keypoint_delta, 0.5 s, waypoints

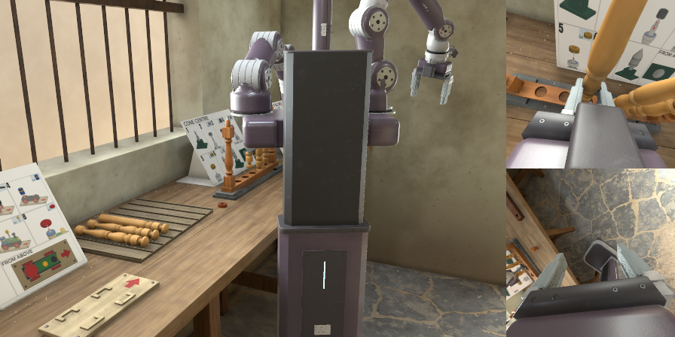R 584 166 1532, 1 96 27, 70 19 -69, 94. L -12 410 1859, -74 60 30, 37 0 93, 29. Base. Camera 1378, 0 26 97, 100 1 0

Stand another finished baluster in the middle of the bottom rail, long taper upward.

R500500500 L514515500495500485515499541 B500500500
